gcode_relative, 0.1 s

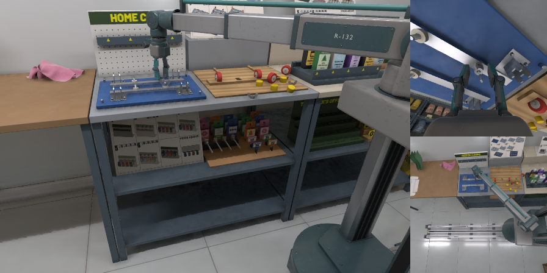R 627 -667 855, 0 0 -100, -80 -59 0, 38. Base. Camera 744 518 1202, -23 -84 -49, -97 25 1

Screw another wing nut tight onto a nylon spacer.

G91 G1 X-0.4 Y0.5 Z6.0
